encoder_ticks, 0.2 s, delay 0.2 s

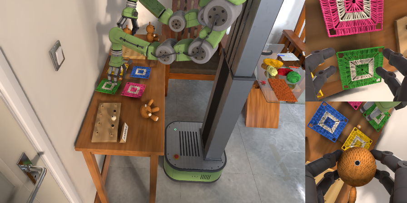R joints 18 -12 67 70 132 164 71, 504 -229 1027, 18 35 -92, 83 45 34, 43, tips 19 -29 145, 18 30 145, -18 31 145, -18 -30 145. L joints -29 15 40 40 128 121 58, 540 0 857, 5 19 -98, 30 93 19, 81, tips 19 53 147, 18 -44 145, -18 -45 146, -18 45 146. Torso joints 758. Base. Camera 301 984 1643, 2 -72 -70, -100 -5 2
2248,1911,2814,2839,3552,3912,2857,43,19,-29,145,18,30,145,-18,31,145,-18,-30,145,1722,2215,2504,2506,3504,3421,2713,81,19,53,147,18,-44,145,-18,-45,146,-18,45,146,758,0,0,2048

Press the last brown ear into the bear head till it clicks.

2248,1911,2815,2839,3551,3913,2857,28,18,14,125,20,-29,108,-17,-29,99,-17,28,103,1715,2211,2513,2499,3534,3392,2576,49,19,38,139,18,-25,130,-18,-25,130,-18,25,130,758,0,0,2048
